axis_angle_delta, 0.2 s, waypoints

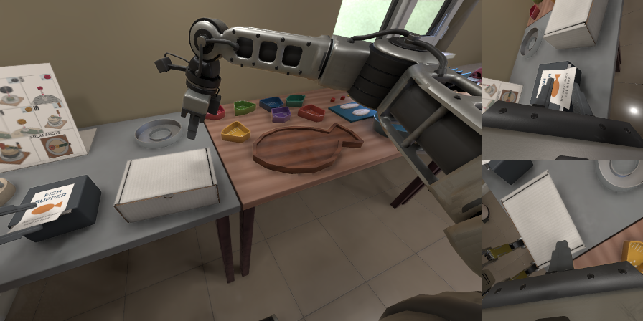R 516 -12 163, 10 33 -94, 96 -28 0, 0. L 411 321 96, 64 -50 -58, -70 -8 -71, 34. Base. Camera 120 -24 410, 71 -21 -67, -28 -96 0

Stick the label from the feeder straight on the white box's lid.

right position: 0.0 0.0 0.0
left position: 0.0 0.0 0.0; rotation: 0.97 -0.25 -0.01 0.4; gripper: 0.5
